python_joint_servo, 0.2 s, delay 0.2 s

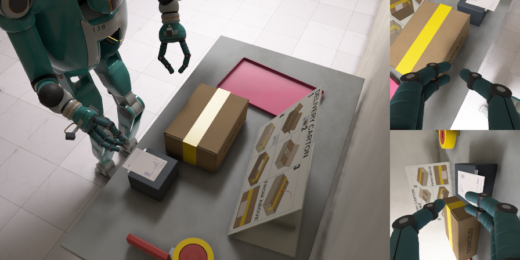R joints 9 0 26 128 32 -70 151, 480 -318 149, 89 16 -42, -41 -9 -91, 32, tips 0 -25 146, 12 24 147, -12 24 147. L joints 71 47 -61 123 -129 70 -58, 448 1 190, 44 -43 -79, -81 -57 -14, 15, tips 0 17 145, 12 -15 147, -12 -15 147. Torso joints 480. Base. Camera 1046 -704 993, -38 51 -77, 81 59 0
right.servo_j([0.157, 0.000, 0.455, 2.226, 0.565, -1.214, 2.635])
right.gripper.move(0.032)
right.move_thumb(0.000, -0.025, 0.146)
right.move_index(0.012, 0.024, 0.147)
right.move_middle(-0.012, 0.024, 0.147)
left.servo_j([1.231, 0.822, -1.060, 2.149, -2.253, 1.216, -1.004])
left.gripper.move(0.015)
left.move_thumb(0.000, 0.017, 0.145)
left.move_index(0.012, -0.015, 0.147)
left.move_middle(-0.012, -0.015, 0.147)
torso.move(0.480)
base.move(0.000, 0.000, 0.000)

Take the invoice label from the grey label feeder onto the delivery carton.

right.servo_j([0.126, -0.020, 0.447, 2.181, 0.580, -1.146, 2.585])
right.move_middle(-0.012, 0.023, 0.146)
left.servo_j([1.296, 0.906, -1.039, 1.971, -2.095, 1.214, -1.187])
left.move_middle(-0.012, -0.016, 0.147)
